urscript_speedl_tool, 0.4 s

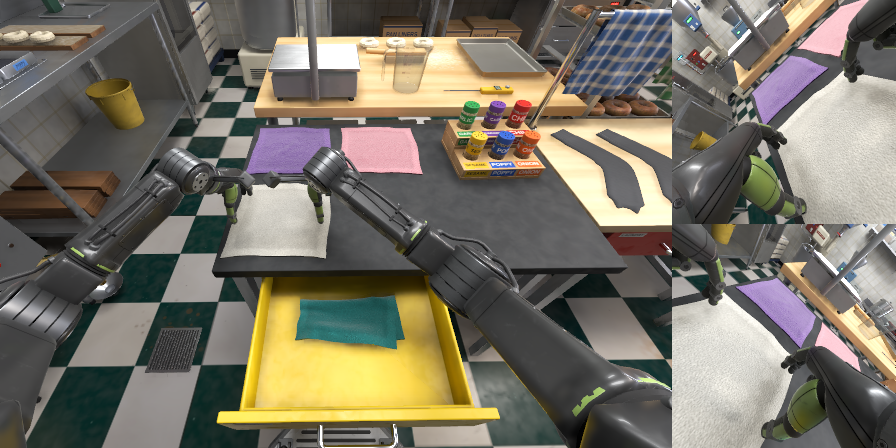R -44 522 503, 1 100 1, -13 -1 99, 81, tips 15 -2 125, 24 95 126, 6 95 125, -10 41 66, -21 39 59. L -241 520 499, -1 100 2, -11 1 -99, 81, tips 15 1 124, 24 -95 126, 7 -95 125, -10 -40 66, -21 -39 60. Base. Head 0 50. Camera 1410, 0 77 64, 100 0 0

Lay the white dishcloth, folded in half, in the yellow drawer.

speedl(in_tool([0.000, 0.001, 0.038, 0.00, 0.00, 0.00]), a=5) # right
rq_move(38) # right
set_thumb([0.000, 0.000, 0.000]) # right
set_index([0.000, 0.000, 0.000]) # right
set_middle([0.000, 0.000, 0.000]) # right
set_ring([0.000, 0.000, 0.000]) # right
set_little([0.000, 0.000, 0.000]) # right
speedl(in_tool([0.000, -0.001, 0.041, 0.00, 0.00, 0.00]), a=5) # left
rq_move(39) # left
set_thumb([0.000, 0.000, 0.000]) # left
set_index([0.000, 0.000, 0.000]) # left
set_middle([0.000, 0.000, 0.000]) # left
set_ring([0.000, 0.000, 0.000]) # left
set_little([0.000, 0.000, 0.000]) # left
set_base([0.000, 0.000, 0.000])
set_head([0.00, 0.00])
